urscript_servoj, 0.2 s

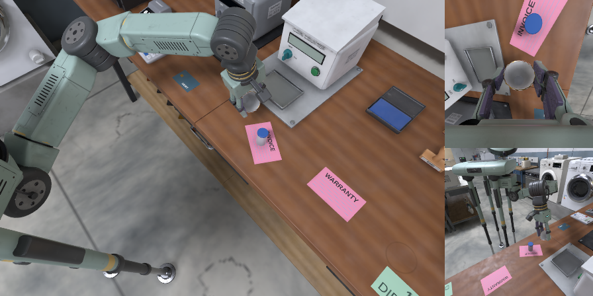R joints 17 107 75 88 87 98 35, 509 -513 976, 19 -18 -97, -60 76 -26, 54. Torso joints 579. Camera 69 -492 1524, 47 7 -88, 8 -100 -3
servoj([0.2953, 1.8684, 1.3140, 1.5295, 1.5180, 1.7143, 0.6133])
rq_move(140)
set_torso([0.579])

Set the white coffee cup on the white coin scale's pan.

servoj([0.2615, 1.8354, 1.2870, 1.5224, 1.5291, 1.6478, 0.5256])
rq_move(170)
